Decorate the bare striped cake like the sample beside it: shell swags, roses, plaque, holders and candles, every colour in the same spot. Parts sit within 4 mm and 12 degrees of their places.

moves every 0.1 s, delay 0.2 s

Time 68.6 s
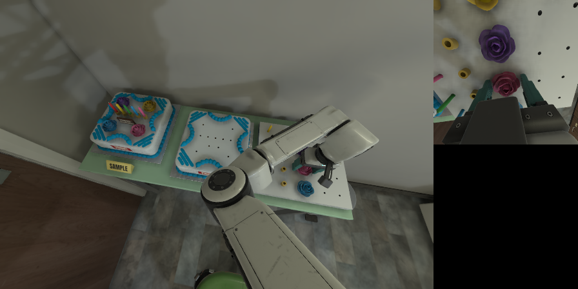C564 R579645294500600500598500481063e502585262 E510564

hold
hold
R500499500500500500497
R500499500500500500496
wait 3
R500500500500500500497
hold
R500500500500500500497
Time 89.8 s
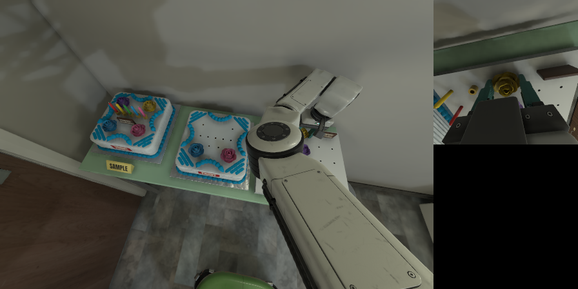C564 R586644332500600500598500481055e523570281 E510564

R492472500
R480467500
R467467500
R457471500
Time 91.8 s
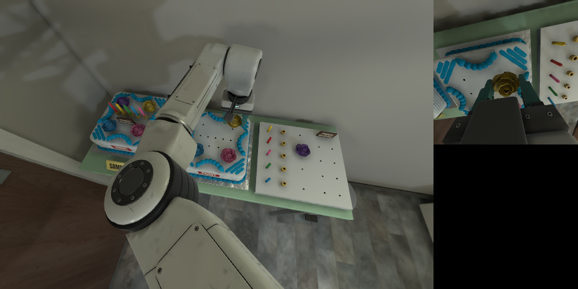C564 R517620336500600500599500483055e481555262 E510564

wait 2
R500505500
R500510500
R500514500
R500513500
R500513499
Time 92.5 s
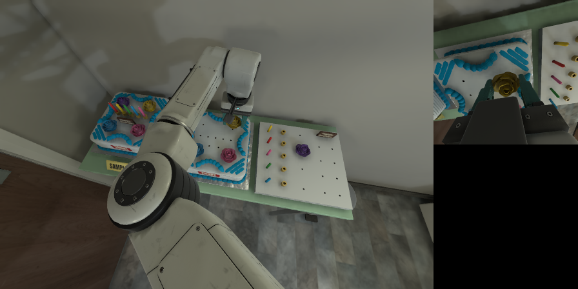C564 R517623336500600500599500483055e482557262 E510564

R500512499
R500511500
R500509500
hold
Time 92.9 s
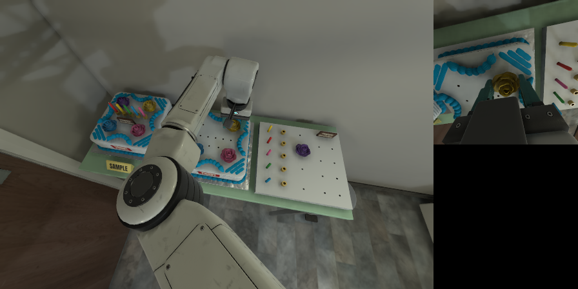C564 R517628336500600500599500483055e483560261 E510564

hold
R500500500
hold
hold
R500500500500500500508
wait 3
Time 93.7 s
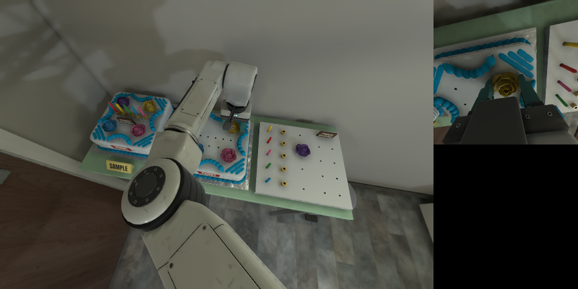C564 R517630336500600500599500483055e484560261 E510564

hold
hold
R500498500
R500496500
R500489500
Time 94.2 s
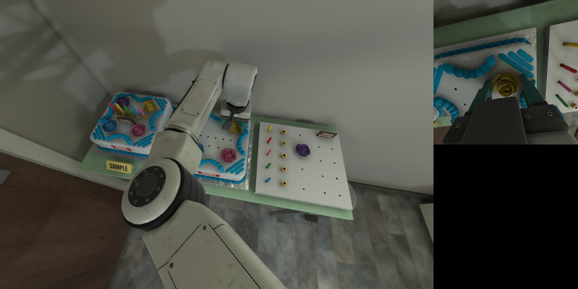C564 R517630336500600500599500483063e484560261 E510564

R500480499
R503475499e494486501
R509477498
R520484494
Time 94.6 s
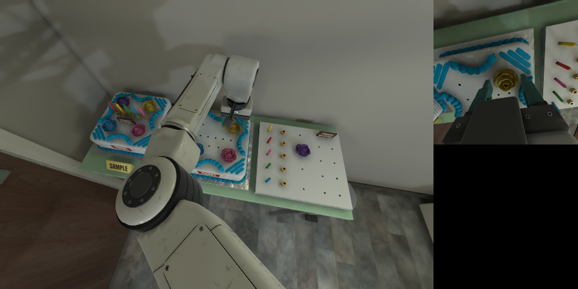C564 R518623336500600500599500483063e482557262 E510564

R534490490
R546495488
R554498486e515503513
R556501485
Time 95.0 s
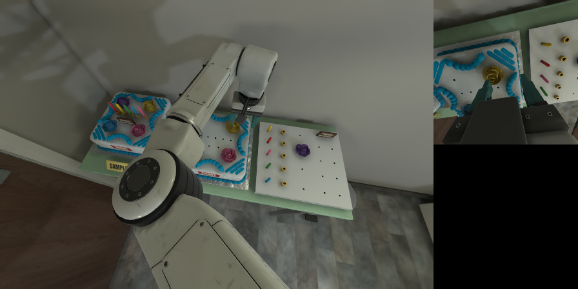C564 R525622329500600500598500481063e478560262 E510564

R556504484
R556506484
R557507484e528508517
R556508485e530507517
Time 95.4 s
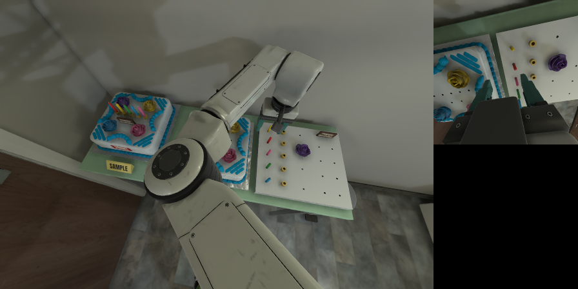C564 R548623323500600500598500481063e487563268 E510564

R556510485e533508516
R553512485e534510514
R548514487e532510511
R535516490
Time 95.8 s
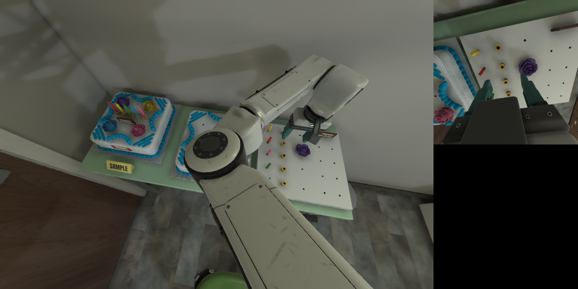C564 R572627316500600500598500481063e500566275 E510564

R521516494
R509513497
R504507499
R501502500
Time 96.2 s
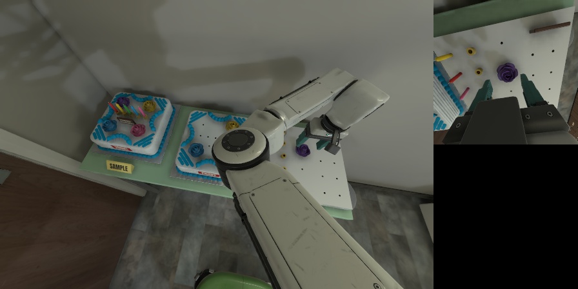C564 R582634313500600500598500481063e508570276 E510564

hold
hold
hold
R500503500
R500508500
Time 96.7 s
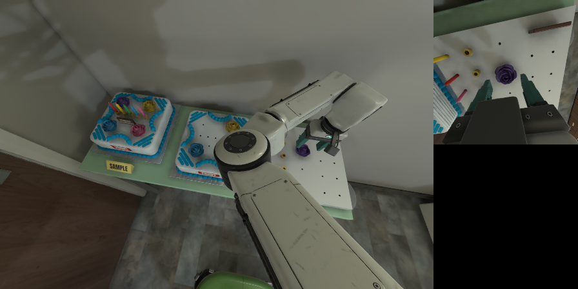C564 R582635313500600500598500481063e508571276 E510564

R500517499
R500522499
R500521500
R500516500
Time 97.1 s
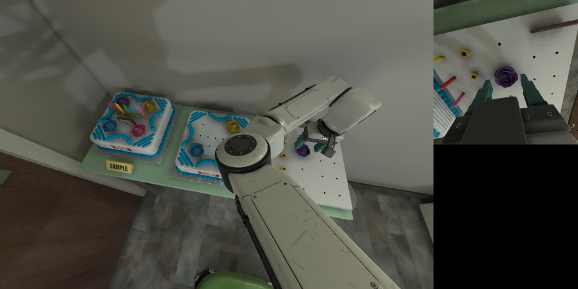C564 R582641313500600500598500481063e509574275 E510564

R500510500
hold
hold
hold
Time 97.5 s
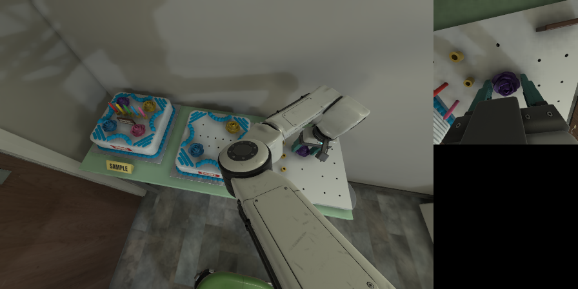C564 R582645313500600500598500481063e510576274 E510564

R500500500500500500497
R500500500500500500496
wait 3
R500499499500500500497
hold
R500500500500500500497
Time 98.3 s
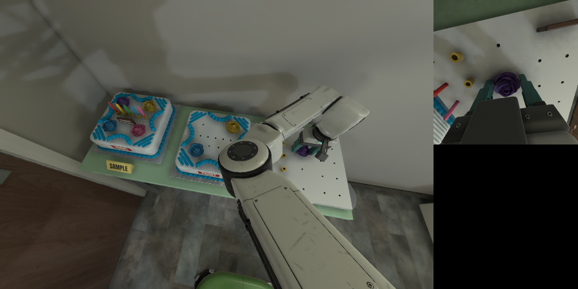C564 R582646313500600500598500481056e510576274 E510564

hold
R500500500
R500497500e499496502
R500493500e498494503
R500486500
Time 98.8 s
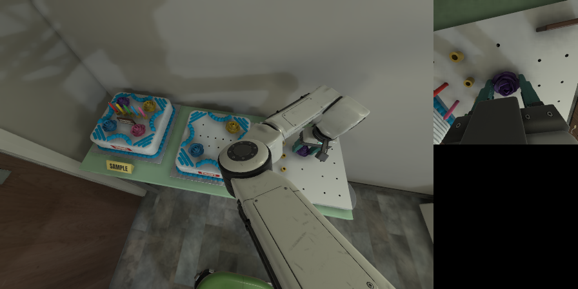C564 R582645313500600500598500481055e510575274 E510564

R499480500
R494472501
R485466504
R473465507
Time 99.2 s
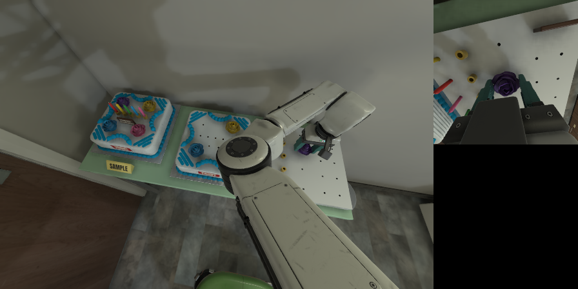C564 R582639313500600500598500481055e508572275 E510564

R462468509e470481496
R455473511e467482492
R452478512e468485489
R450482512e469488486
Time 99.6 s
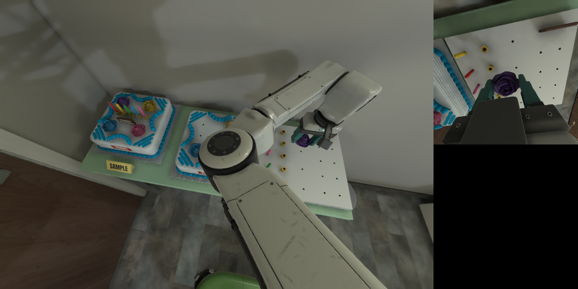C564 R569625316500600500598500481055e496565274 E510564

R449485512e470488485
R448487512e473489485
R448489513e475490484
R447491513e477491484
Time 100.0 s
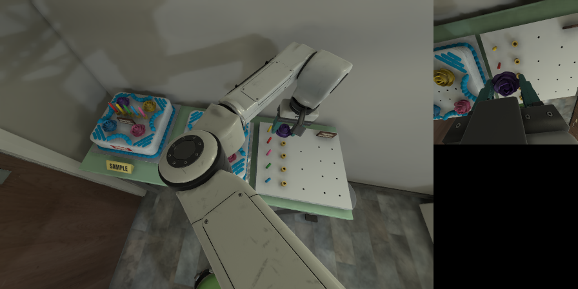C564 R549618322500600500598500481055e484560268 E510564

R447493513e479491485
R447495513e481490486
R447496513
R447498513
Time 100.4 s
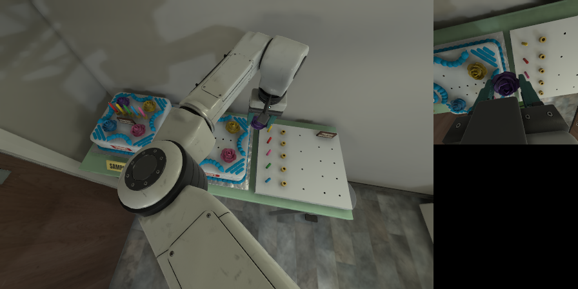C564 R527615327500600500598499481055e475556261 E510564

R447500513
R447503513
R447505513e494495495
R452509512e497496498
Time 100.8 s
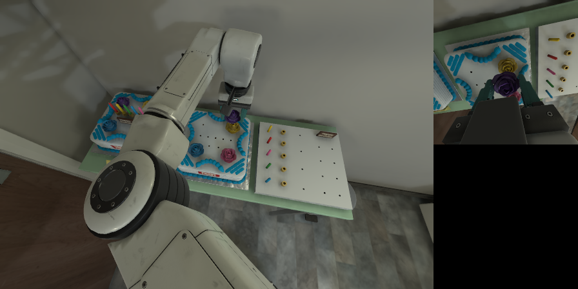C564 R507614332500600499598499481055e471554258 E510564

R458513510501500501500e499499500
R470517507e502504501
R484517504e503505501
R494513502
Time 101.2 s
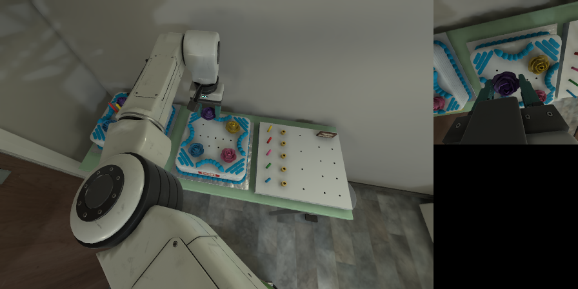C564 R486619338500600500598500481055e470554257 E510564

R499507500
hold
hold
hold
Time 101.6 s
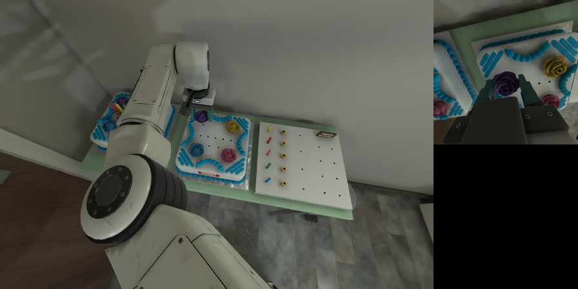C564 R483624339500600500598500481055e471555257 E510564

hold
R500504500
R500509500
R501513500
R501513500
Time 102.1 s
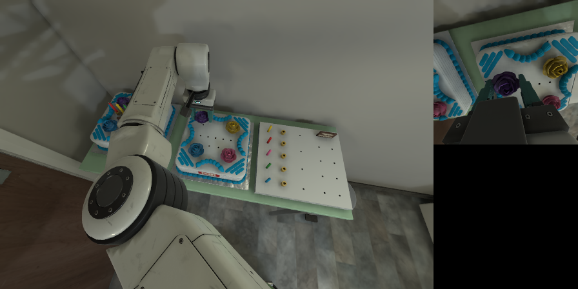C564 R483626339500600500598500481055e472556257 E510564

R500513499
R499512499
R500511500
R501509500
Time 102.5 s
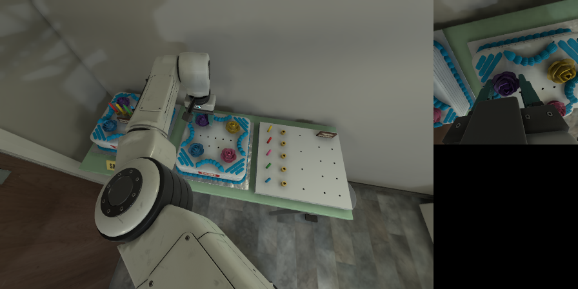C564 R483631338500600500598500481055e473559257 E510564

R500505500
hold
hold
R500500500500500500508
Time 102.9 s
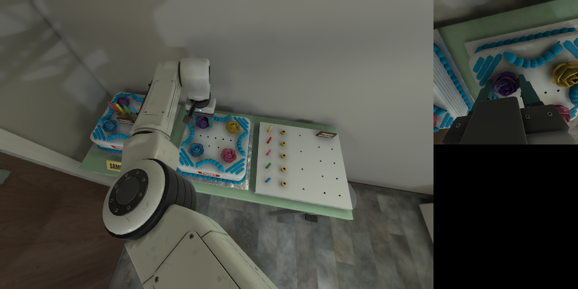C564 R483633339500600500598500481055e474560258 E510564

hold
hold
hold
hold
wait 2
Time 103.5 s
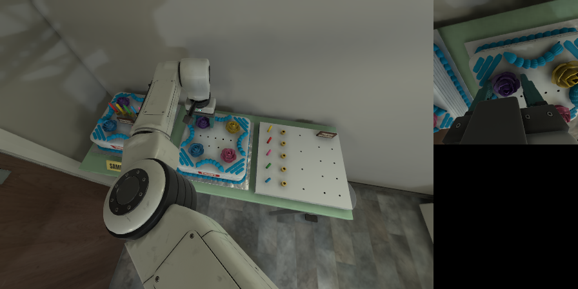C564 R483634339500600500598500481063e474560258 E510564

R500497500
R500494500
R500485500
R501478499
R504477499
R511481497e495490499
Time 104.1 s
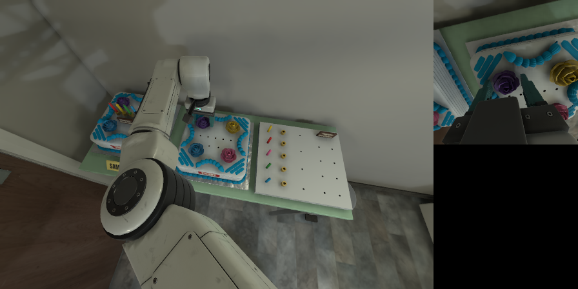C564 R483630339500600500598500481063e472558257 E510564

R524487493500504500500e495494497
R535492490500509500500
R544496488499514500500
R549497488499518500500
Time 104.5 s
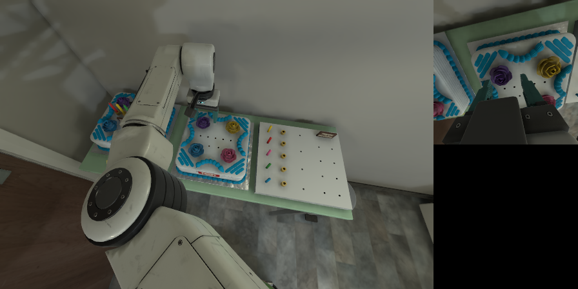C564 R490623337500600501597501477063e470556256 E510564

R551498489500520500500e506502506
R551499490500520499500e508500509
R551500491500519499500
R551501492500519500500
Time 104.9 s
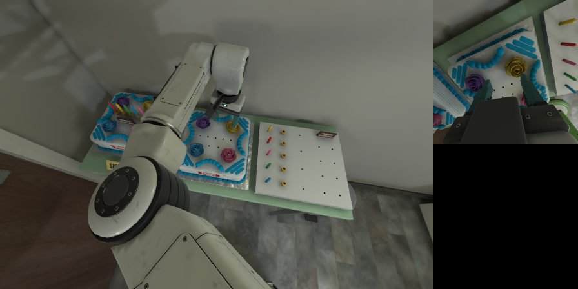C564 R510622332499600500589501454063e473557259 E510564

R552502493500520500500
R552502494500520500500e520501518
R552502494500520500500e523500520
R552502495500519500500e525499521
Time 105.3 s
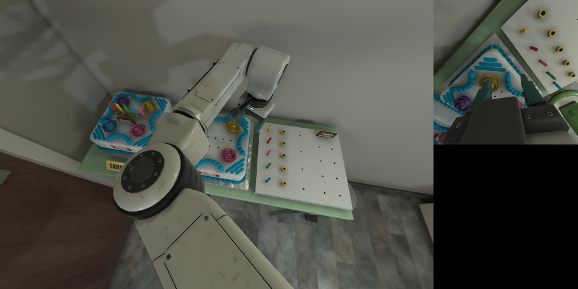C564 R531622328500600500572500431063e480558265 E510564

R552503497499519500500e528500521
R551503498500519500500e531500521
R551504499500520499500e533501520
R552504500500520499500e536500520
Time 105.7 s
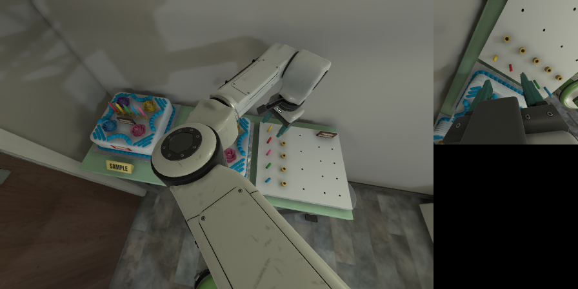C564 R553623327499600500550500413063e492558274 E510564

R552505501500520500500
R552504502500519500500
R551505503500519500500
R551506504500520499500
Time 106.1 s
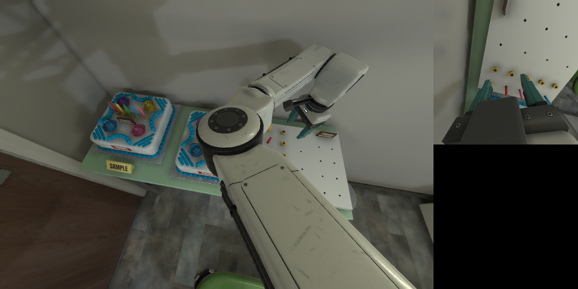C564 R574625326500600500523500403063e508558282 E510564

R552507504500520499500e546497512
R550508505501519500500
R546509506501515500500
R540510505501511500500
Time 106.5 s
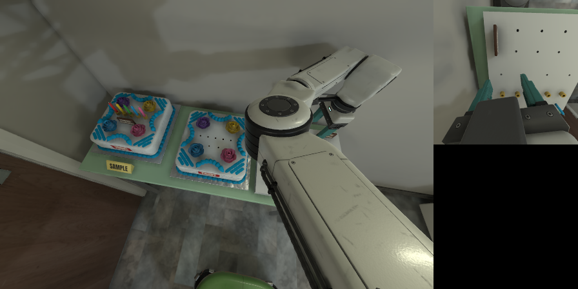C564 R596628328500600499495499400063e528557287 E510564

R527512504
R515512502500502500500
R505508501
R502503500
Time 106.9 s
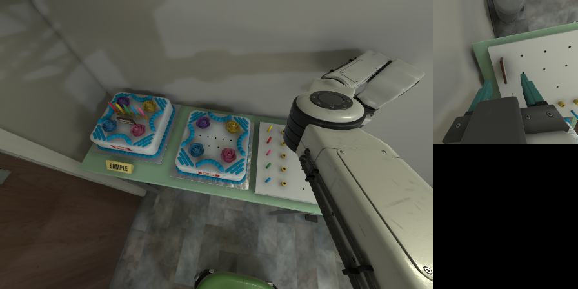C564 R610633330499600500482500402063e542559287 E510564

hold
hold
hold
R499503500500500500460
R500507500500500500460
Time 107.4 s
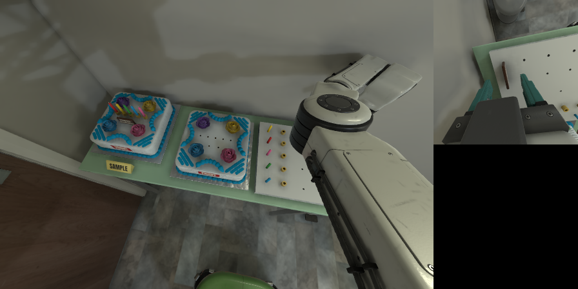C564 R611634330500600500481500402063e543559287 E510564

R500513500500500500460
R500517500
R500517500
R500514499501500500460
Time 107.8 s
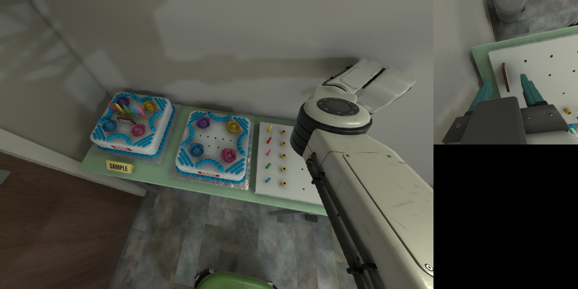C564 R611639330500600500481499402056e544561286 E510564

R500508500
hold
hold
hold
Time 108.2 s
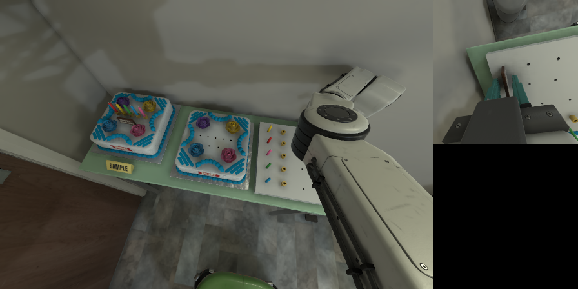C564 R611643330499600500481500402023e545563285 E510564

hold
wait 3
R500500500500500499491
hold
hold
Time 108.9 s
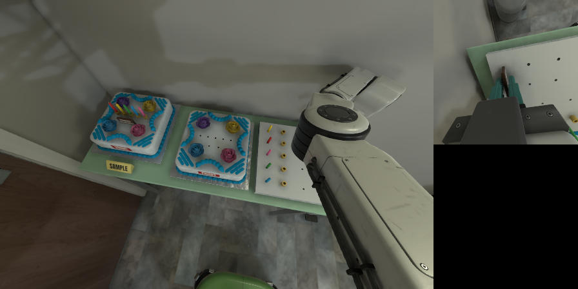C564 R611643330500600500481500402016e545563285 E510564

hold
hold
hold
R500498499
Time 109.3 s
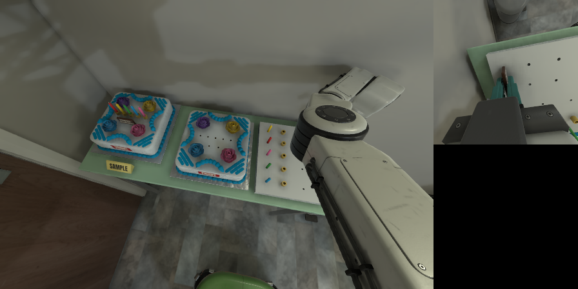C564 R611643330500600500481500402007e544564285 E510564

R500496499
R500491500
R500485500e498490505
R496481500
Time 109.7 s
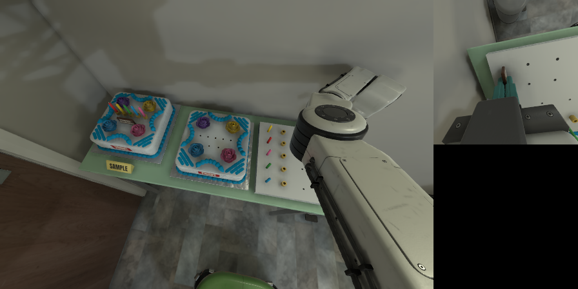C564 R611642330500600500481500402007e544563285 E510564

R489480499
R477481496
R465481495
R454481493
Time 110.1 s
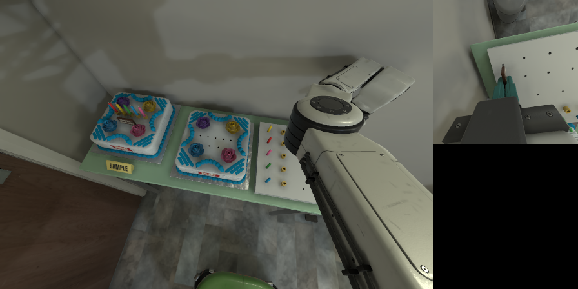C564 R606634329500600501481501402007e537559287 E510564

R449482492e448493495
R447483492e448491492
R447484492
R446485492
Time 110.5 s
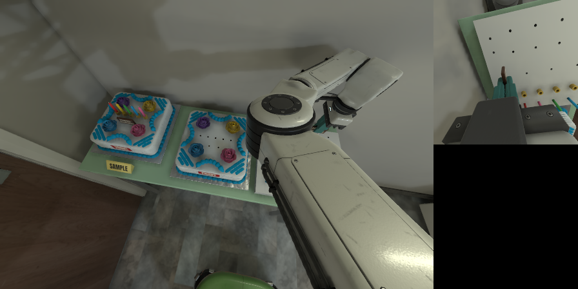C564 R586627327501600501481501402007e515557285 E510564

R446486491499500501500
R446486492e455492480
R445487492e457491478
R445488492e458491475
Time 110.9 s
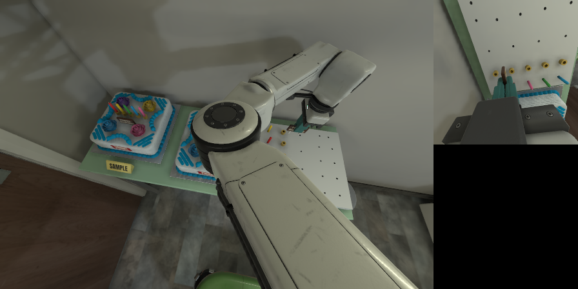C564 R569617327500600500483500401007e501551280 E510564

R446489491e460492473
R446489492e463492472
R445489492e465491471
R445490492e467492469
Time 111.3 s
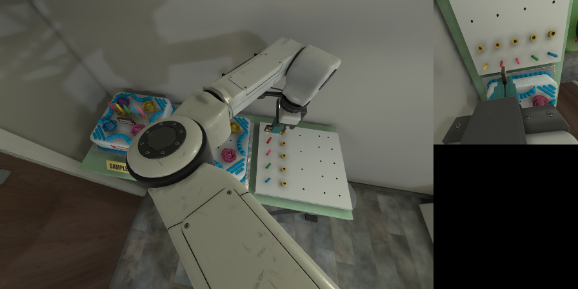C564 R541616320500600500481500402007e478551266 E510564

R445492491e470494468
R445493492e473494468
R444495492e475493468
R446499492e479495470
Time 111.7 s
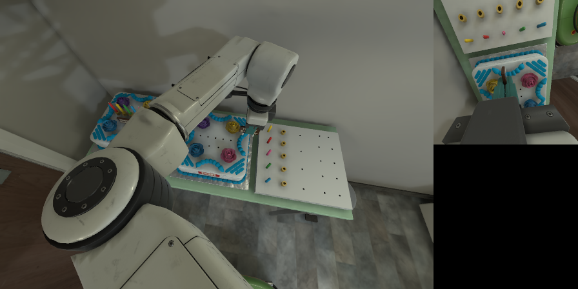C564 R518613317500600500481500402007e465548253 E510564

R449502492e483498472
R460507494e488501478
R473514496e494506486
R486519497e499510493
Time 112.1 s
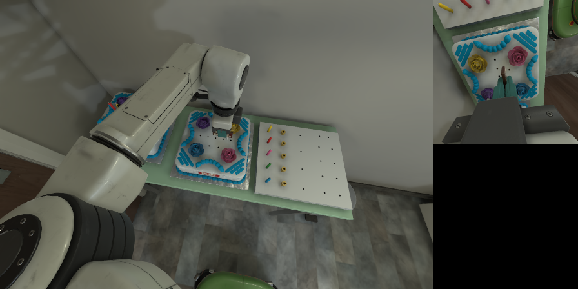C564 R497613314500600500481500402007e458547242 E510564

R494519499e501509497
R499515500
hold
R501502500
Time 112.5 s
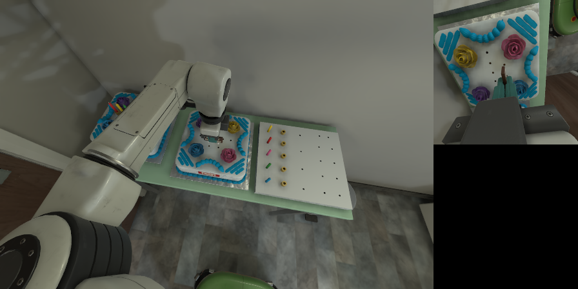C564 R493621314500600500481500402007e458551240 E510564

R500500500
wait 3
R500505500
R500510500
R501513499
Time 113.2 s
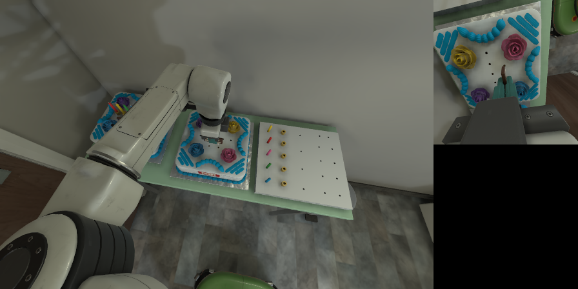C564 R499618316500600500483500401007e465548242 E510564

R501513500
R500513500
R500512500
R500510499
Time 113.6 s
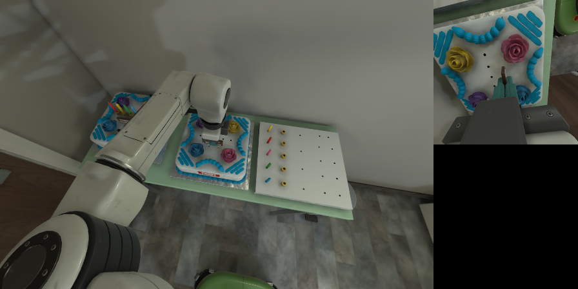C564 R499624316500600500483500401007e466551242 E510564

R500509500
hold
hold
hold
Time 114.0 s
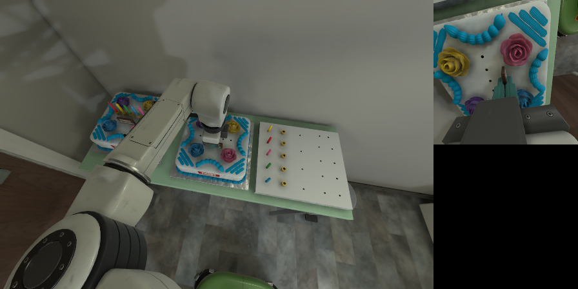C564 R499628316500600500483500401007e467553242 E510564

R500500499500500500518
hold
hold
R500500500
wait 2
